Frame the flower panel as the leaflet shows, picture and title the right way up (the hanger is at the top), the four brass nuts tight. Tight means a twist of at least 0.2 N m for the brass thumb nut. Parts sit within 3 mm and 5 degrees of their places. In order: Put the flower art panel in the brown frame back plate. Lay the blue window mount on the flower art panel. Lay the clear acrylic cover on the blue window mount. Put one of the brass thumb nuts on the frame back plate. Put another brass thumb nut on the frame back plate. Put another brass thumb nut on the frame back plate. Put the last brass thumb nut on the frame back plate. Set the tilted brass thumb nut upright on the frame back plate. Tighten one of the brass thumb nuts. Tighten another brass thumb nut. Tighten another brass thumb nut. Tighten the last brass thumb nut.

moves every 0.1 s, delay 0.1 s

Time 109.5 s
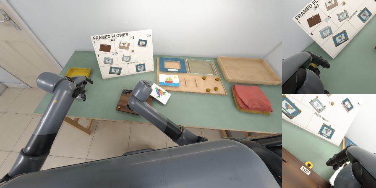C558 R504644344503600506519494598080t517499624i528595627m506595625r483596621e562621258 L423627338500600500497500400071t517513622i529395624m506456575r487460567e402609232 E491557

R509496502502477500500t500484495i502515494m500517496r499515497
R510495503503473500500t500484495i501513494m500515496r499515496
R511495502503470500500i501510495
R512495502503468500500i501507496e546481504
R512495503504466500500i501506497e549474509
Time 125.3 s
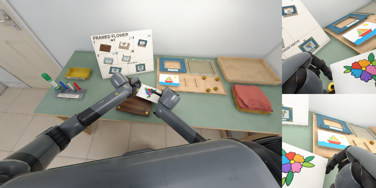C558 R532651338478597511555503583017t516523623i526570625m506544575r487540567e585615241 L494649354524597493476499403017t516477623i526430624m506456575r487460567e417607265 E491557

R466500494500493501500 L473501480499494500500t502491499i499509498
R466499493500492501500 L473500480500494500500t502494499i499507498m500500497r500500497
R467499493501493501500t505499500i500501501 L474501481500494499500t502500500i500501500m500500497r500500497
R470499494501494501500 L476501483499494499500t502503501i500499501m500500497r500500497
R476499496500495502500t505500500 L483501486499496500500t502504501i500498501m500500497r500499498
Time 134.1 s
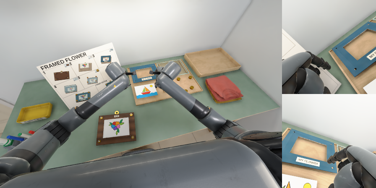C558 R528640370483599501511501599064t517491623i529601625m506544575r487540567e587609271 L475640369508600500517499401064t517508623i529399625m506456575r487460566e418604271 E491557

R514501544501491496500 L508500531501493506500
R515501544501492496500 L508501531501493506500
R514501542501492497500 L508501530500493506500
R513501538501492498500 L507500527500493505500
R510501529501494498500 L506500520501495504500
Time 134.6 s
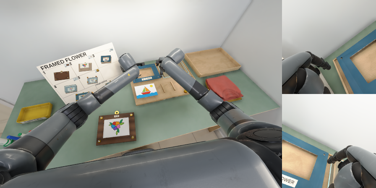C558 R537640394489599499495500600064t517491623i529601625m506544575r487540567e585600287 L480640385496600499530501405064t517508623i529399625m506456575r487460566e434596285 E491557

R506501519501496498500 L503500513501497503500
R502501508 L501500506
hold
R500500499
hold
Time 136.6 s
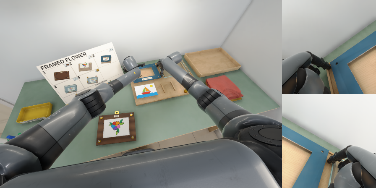C558 R541657409489599499489500599064t517491623i529601625m506544575r487540567e572595299 L480655398495600502532503405064t517508623i529399625m506456575r487460566e454585293 E491557

L498502500500500499500
L499502500
R499500500 L500502499501500497500
R498500499t500501500 L502501500502500495500
R496500499 L502500501501500495500
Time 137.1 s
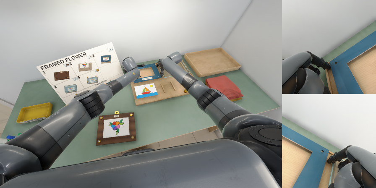C558 R541658409489599499489500599064t517491623i529601625m506544575r487540567e572595299 L480656398498600502532503405064t517508623i529399625m506456575r487460566e453586293 E491557

R494500498 L504500501501500496500
R494500498 L505500501501500496500
R494500498 L505500500501500497500
L505499500501500498500t503501500
hold
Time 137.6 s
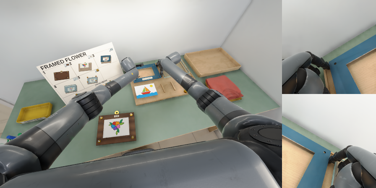C558 R540657408490599499489500599063t515492623i529601625m506544575r487540567e572596299 L481656399505600504533502406063t514508623i529399625m506456575r487460566e450587292 E491557

Rt504500500i500499500 Lt505501500
hold
R495497499 L506497500t506501500
R497486498t505499500 L509485500
R500474497 L513473498t507503499
R505471491t506499500e522497493 L520471492t507504499e488499501
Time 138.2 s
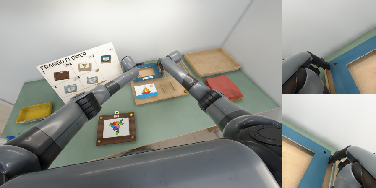C558 R541654408490600499489500599063t515492623i528601625m506544575r487540567e573596298 L482652398506600504533502406064t514508623i529399625m506456575r487460566e449588292 E491557

R510476484t506500500 L524477485t507506498
R510485475t507502501 L524484477t508507498
R507492470t507504501 L521490471t508506498i500500499
R503495466500499501500t508504501 L517495467499501499500t509504499
R499496464t508503501 L514497466t509503499
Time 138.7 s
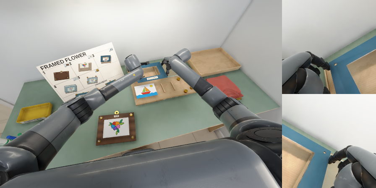C558 R548645397490600499489500599062t515493623i528600625m506544575r487540567e586597290 L489643387505600505533503406066t514512621i528401625m506456575r487460566e440592289 E491557

R494497464500500501500t508502501 L509497466t509502499i500498499
R488499465t509502501 L503498467500502499500t510502500i500498500
R481499466500501501500 L496498469500503499500i500497500e478511483
R475499467500502501500 L491499471t510502499e476508483
R472499468500502501500t509501500 L487499473499502499500t510503499
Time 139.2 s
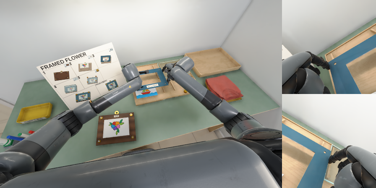C558 R545645379491600500491499600061t515494623i529601625m506544575r487540567e595601276 L487643370506600505531503405066t515510622i529399625m506456575r487460566e429601280 E491557

R471500470499502502500t510501500 L486499475499503499500
R474499474500502502500 L489499479t511504499
R478499479t511502501 L493499483500502500500
R484500488500501501500t511501501 L500499490i500501500
hold
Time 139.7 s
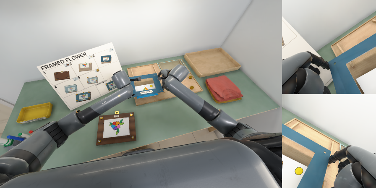C558 R536645366490600500494499600062t516494623i529601625m506544575r487540567e594606267 L477643360505600504527503404066t516510622i529398625m506456575r487460566e416604270 E491557

R492499499
Rt512502500 L508499500
Lt511503499
R490498496 L506498497
R482499486500501501500t512502501 L498499489500501499500
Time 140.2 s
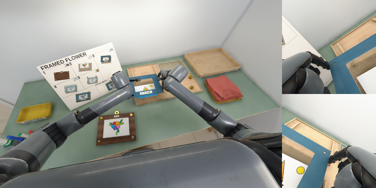C558 R536645366491600500494500600061t516494623i528600625m506544575r487540567e594606267 L477643359505600504527503404066t516510621i529399625m506456575r487460566e415604269 E491557

R474500475500503502500 L490499480500502499500
R470499469500503502500t513501501e492510488 L485498474500503498500
R469498468500503501500e491509489 L485498473500503498500t512504499
R469499469500503501500e488511489 L485500474500503499500i500500501
R469499470500503502500i500501500e487511489 L486500475
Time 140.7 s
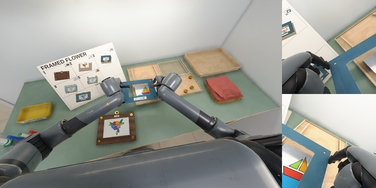C558 R526645352491600500498500600062t516493623i528600625m506544575r487540567e592609262 L466643349506600504523503403066t516510621i529399625m506456575r487460566e406604259 E491557

R470499470500504502500 L486499475499502499500
R470498469500504501500 L486499474499503499500
R469499469500503501500t514502500 L486500473500503499500i500502501e480490475
R469499470500504502500 L486500473500503498500
R469499470500504502500 L486499474499503498500
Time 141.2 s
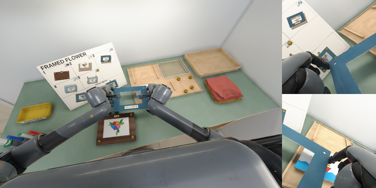C558 R513645337491600501502499600063t516493623i528600625m506544575r487540567e587614255 L454643336505600504518503402066t517510622i529398625m506456575r487460566e393600244 E491557

R469498469500504501500 L486500473t504499502
R470498470500504501500 L487500473500503499500t501493503i500506501m500500498r500500499
R470499471500504502500 L487500474500503499500t501489503i500511502m500500497r500500497
R473499475500504502500 L490500477499503498500t502490502i499512502m500500497
R478499480 L494499482499503498500t504495501i500506500m500500497r500500497
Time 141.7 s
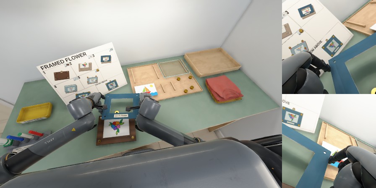C558 R501646321490600501507499600062t519494623i529601625m506544575r487540567e579618249 L441644323505600503515502401050t513499625i528408627m506456573r487460565e383590229 E491557

R485499489 L501499489t504502500i500499499m500500497r500500497
L506500495t505505500i501496499m500500497r500500497
Lt505506500i501495499m500500497r500500497
R493498500t510501500 Lt505507499i501494498r500499498
Lt505507499i501494498m500499500r500499500 B499500501
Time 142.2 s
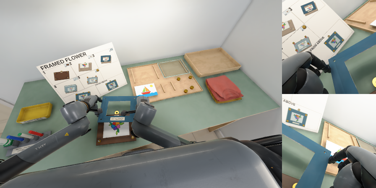C558 R497646317490600501508499600062t519494623i529601625m506544575r487540567e576619247 L438644319505600503514502401050t512498625i528408627m506456568r487460560e381586223 E491557

Lt505508499m500500502r500500502 B490500507
Rt509501500i500499499 Li501494498m500500503r500500503 B475500517
Lm500500503r500501503 B462499528
R493496494 B458498534
Rt508501501 Lm500500502r500500502 B464498530
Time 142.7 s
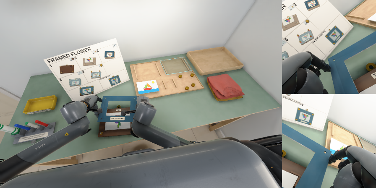C558 R497646317490600501509500600061t519495623i529600624m506544575r487540567e576619248 L438644319505600502514501401054t511502624i528405627m506456571r487460563e380586227 E491557

L508500500 B478499517
R494501505i500500501 L509502505
R494501506499500501500t507502500
Rt507502500 L509500502
R493498498
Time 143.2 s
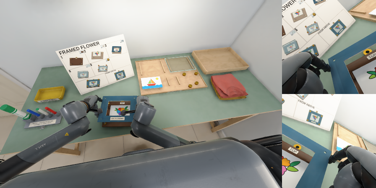C558 R497646316490600501509500600062t518494623i529601625m506544575r487540567e576619246 L438644319505600502514501401055t511502624i528405627m506456572r487459564e380586222 E491557

hold
Lr500500501
Rt507502501 Lm500500501
hold
Lt506505500
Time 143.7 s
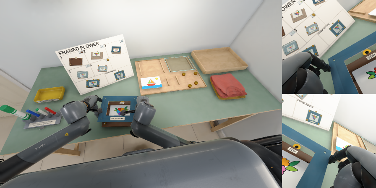C558 R497646317490600501510500600062t518494623i529601625m506544575r487540567e576619247 L438644319505600502514501401055t511502624i528405627m506456573r487459565e381586223 E491557

hold
R495503498 L509503497
R496510497501498502500 L511510495501501499500
R497514497t507502500 L512514493501500499500
R497514496501498502500 L512514492501500499500
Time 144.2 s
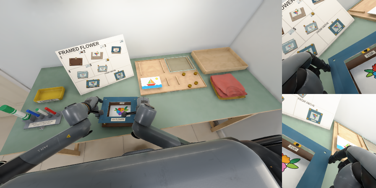C558 R498649316490599502509499600062t518494623i529601625m506544575r487540567e577619245 L439647318505600503515502401055t511503624i528405627m506456573r487459565e381587223 E491557

R496512497 L511512494
R494509498500498501500 L509509496
R493506500 L508507498
R493504500 L508506499
R493502499i500498501
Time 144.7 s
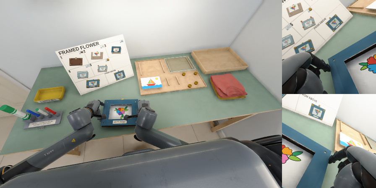C558 R499654315490599502507499600061t517495623i529601625m506544575r487540567e579618244 L440652316504600504516503401056t512503624i528405627m506456573r487459565e384590220 E491557

R493500499 L508501499
hold
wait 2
R493498500 L508500500
R493498501501499501500
L508500501501502498500
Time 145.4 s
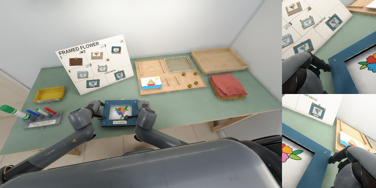C558 R499656315490599502508499600061t517495623i529601625m506544575r487540567e579618243 L440653316505600504516503401056t512503624i528405627m506456573r487459565e384591220 E491557

R493499500i500497500 L508501501
R494500500 L508502500
R494501500 L507502499
R495501499 L506502499
R495501499 L506502499
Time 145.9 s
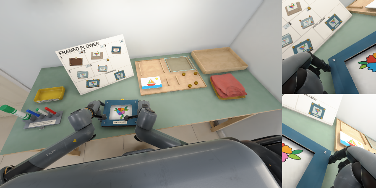C558 R499656316490599502507498600060t518495623i528600625m506544575r487540567e579618243 L440654317505600504515504401056t512503624i528405627m506456573r487459565e384591220 E491557

Ri500499501
Rt506501501
hold
Ri500499500
Rt506501500
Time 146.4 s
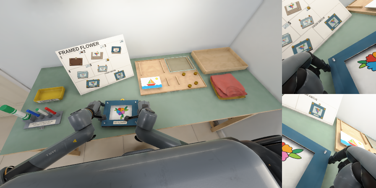C558 R499657316490599503507498600061t518494623i528600625m506544575r487540567e580618243 L440655317505600504515504401056t512503624i528405627m506456573r487459565e384591220 E491557

R498499500t506497499i500505499 L502499499t505505499i501494498m500500501
R502498500i501506498 L499499499t505508499i501491498r500501501
R505496500i501506498 L497497499t504509498i501490497m500500501
R506493500 L495494500t503508498i501490497m500500501r500500501
R505485500t501499500i500501500e504498502 L495485500t503506498i501494498
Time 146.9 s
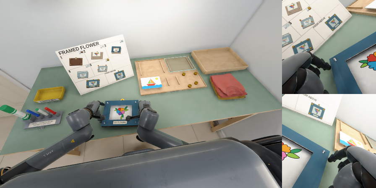C558 R501656316489599502506498600066t522492622i529606623m506544575r487540567e581617243 L439654316506600505514504401066t516510623i529399625m506456574r487460566e384590219 E491557

R504477500t497498500i500499500e502499504 L497476500t501503499i500497499
R503477500t495497500e500500503 L498476500t501500500
R502482500t495497500e498501503 L499482500t500499500
R500489500e499501502 L500490500
Rt498499500
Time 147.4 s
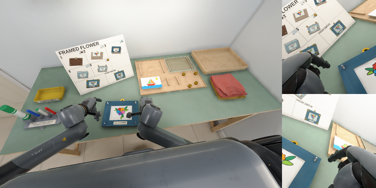C558 R502646316489599503507498600070t518488622i529605623m506544575r487540567e582617244 L437643316507600505514504401071t518513621i529395624m506456575r487460567e380584220 E491557

R500500500i500500501 Lt499500500
L500500500
hold
hold
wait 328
R508493518500498500500t500504501i500496501 L510497513500497500500t500495502i499504501
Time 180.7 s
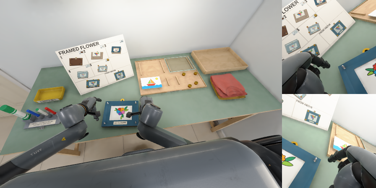C558 R502645316489599503507498600071t517487622i529605624m506544575r487540567e582617244 L437643316506600504514504401071t517513622i529395624m506456575r487460567e380584220 E491557

R516488536500495500500 L521494526500494500500t500492503
R520489544500493500500 L527495532500493500500t500496501i500501500e518530538
R521493544500493500500 L527497531500494499500i500501500
R521496544500494499500e513489525 L526497530500494499500t500501500
R520498543500494499500e512488526 L526498529500493500500
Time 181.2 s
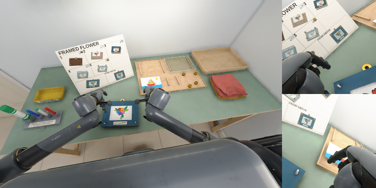C558 R510641332489599501498499600065t517491623i529601625m506544575r487540567e586614253 L447641328507600505523503403064t517507623i529398624m506456575r487460567e387596234 E491557

R520499544501493500500 L527499530500493500500
R520500545500493500500 L527500531500494500500
R521500545500494500500 L526500531500494500500
R520500544501494500500 L525499530500493499500
R520500543501493499500 L526499529500493499500
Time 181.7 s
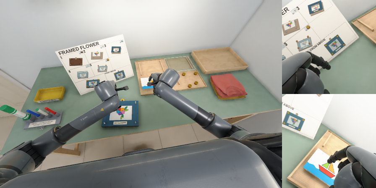C558 R522641357490599499486499599064t517491623i529601625m506544575r487540567e591608267 L462641345506600505535502406064t517508623i529399625m506456575r487460567e403605254 E491557

R520499544500493499500 L526499530500494500500e530500533
R521499545500494500500 L526500530500494500500e530496532
R520500545500494500500 L526500531501493499500e532495529
R520500544500493500500 L526499530501493499500e534493528
R520500543501493500500 L526499529500494500500
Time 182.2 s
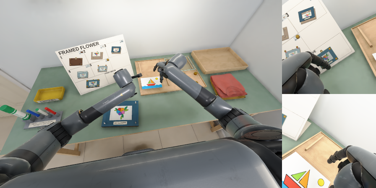C558 R533641381491600498474500596064t517491623i529601625m506544575r487540567e591600282 L477641361507600505546501411064t517508623i529399625m506456575r487460567e421605271 E491557

R519499542501494500500 L525499529500494500500
R517499538500495499500 L523499527501494499500
R513500529500496499500 L517499520501496499500
R508500519501497500500 L510500512501497500500
R504499508 L504500506
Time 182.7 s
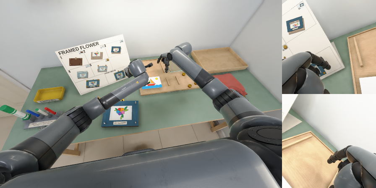C558 R543641402492600496463500593064t517491623i529601625m506544575r487540567e585591297 L490640375507600505555501417064t517508623i529399625m506456575r487460567e439599283 E491557

L502499501
L500499499500500499500
hold
B501500499
B507500491
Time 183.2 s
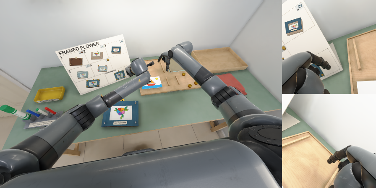C558 R544640405491600497462499593064t517491623i529601625m506544575r487540567e584590298 L492640377507600506557501418064t517508623i529399625m506456575r487460567e441598285 E491557

B519500478
R502501502 L502501502 B533499465
R503504504499500500500 B545499458
B552498451
B556498444
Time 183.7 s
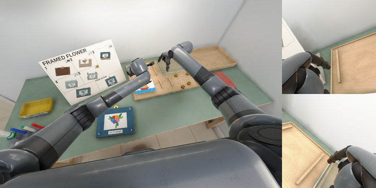C557 R545640405492600497462499593064t517491623i529601625m506544575r487540567e584590299 L492640377507600506557501418064t517508623i529399625m506456575r487460567e441598285 E491557

R501499499 L501499499 B555498442
B551498445
B544499452
L500499499 B533500465
R498498498 B520500479
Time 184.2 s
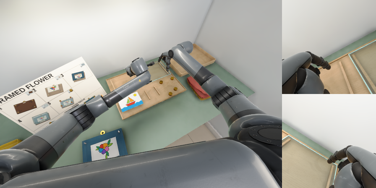C558 R545641404492600497462500593064t517491623i529601625m506544575r487540567e585590299 L492640376507600506557501418064t517508623i529399625m506456575r487460567e442598287 E491557

R497497497 L498497497
R497496497 L498497496
hold
hold
hold
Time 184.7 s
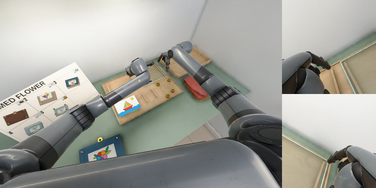C557 R544640405492600497462500593064t517491623i529601625m506544575r487540567e584590299 L492640377507600506557501418064t517508623i529399625m506456575r487460567e441598285 E491557

hold
hold
hold
hold
R500500500
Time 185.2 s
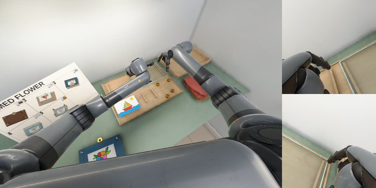C558 R544640405492600497462500593064t517491623i529601625m506544575r487540567e584590299 L492640377507600506557501418064t517508623i529399625m506456575r487460567e441598285 E491557

R501504503 L499503501
R503514510499500502500 L497511504501500498500
R505523518498500504500 L495519507501500496500
R506527521498500504500 L494524509501499495500
R505525519498500504500 L496522508502499496500
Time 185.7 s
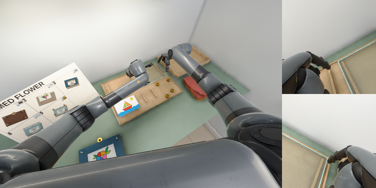C557 R545644408490599496462500593064t517491623i529601625m506544575r487540567e579588303 L491643378509599507557500418064t517508623i529399625m506456575r487460567e441598284 E491557

R503517510 L498516504
R500509502 L500510500
R500506499 L500508498
R499505499 L500508499
R496504498 L500508500
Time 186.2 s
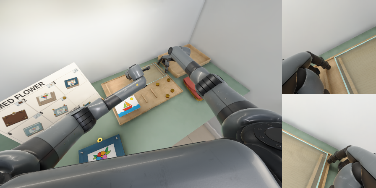C558 R547654413485599493462501593064t517491623i529601625m506544575r487540567e568584309 L490653380513599508557499418064t517508623i529399625m506456575r487460567e442600283 E491557

R493504496 L500505500
R493502495 L499502500
R495499496 L499500499
R498494498
R501493500 L499500500
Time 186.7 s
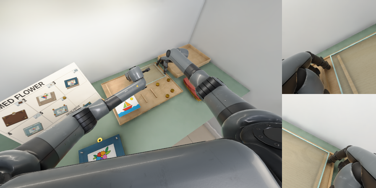C558 R544656412486599494462500593065t517491623i529601625m506544575r487540567e569587307 L490656380513599508557499418064t517508623i529399625m506456575r487460567e443600282 E491557

R502496501
R501501501
R501505501
R500507500
R500508500
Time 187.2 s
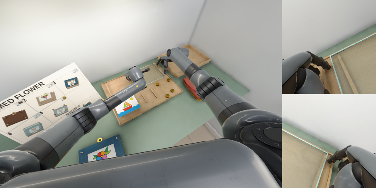C558 R545655412485599494462500593065t517491623i529601625m506544575r487540567e569586307 L490656380513599508557499418064t517508623i529399625m506456575r487460567e443600282 E491557

R499507499 L501500500
R497503498 L504500502
R494501497 L508499504
R494499496 L510499505
R493500496t501501501 L509499504
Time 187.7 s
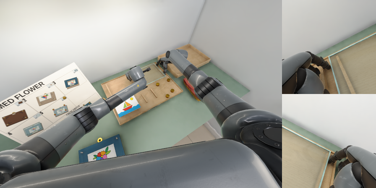C558 R544658412486599494462500593065t516491623i529601625m506544575r487540567e568587307 L491656381513599508557499418064t516508623i529399625m506456575r487460567e445599283 E491557

Ri500499501
Rt503500501 L506498502t505500501
Rt504500500i500498501 Lt506500501
Rt505500500i500497501 Lt507499501
R492496496500500501500t505499500 L506495500t508499501
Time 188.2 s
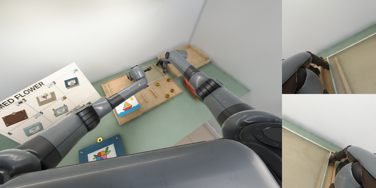C558 R543657411486599494463501593065t514492623i529602625m506544575r487540567e569588306 L492656382513599508558499419065t513509623i528400625m506456575r487460567e446598284 E491557

R490485490500502501500t504503501i500495501m500500499r500500499 L504483497t509499501
R488476481500504501500t503508502i499491502m500500497r500500497 L501473491t510499501e484502498
R485476471500505501500t504512503i499487503 L496474484501503499500
R482481464500505501500t505509503i499489502m500500497r500500497 L492479478500505499500t511499501
R481488461500505501500t506504502i499493501m500500497r500500497 L490486476500506499500t512500501e469507487
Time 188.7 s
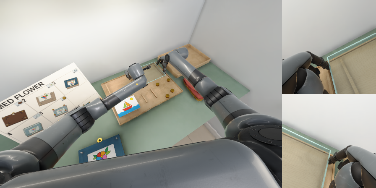C558 R542651406486599495468500595059t511496623i528599626m506544573r487540565e579593298 L490649379512599508557499418064t513508623i529399625m506456575r487460567e439600282 E491557

R481493459499506501500t507502502i500495501m500500497r500500497 L489491475500507499500i500501501e468506485
R480497458499506501500t506502501m500500497r500500497 L489494474500507499500t512500501e472507482
R480498458499506501500t506501501i500501500m500500497r500500497 L489495474500507499500t512500501
R480498458499506502500t507502501i500499500m500500497 L490497474500507499500t511501500i500501500
R481499460500506502500t507499501i500499500m500500497r500501498e506512475 L491498475500507499500t504497501i500504501m500500499
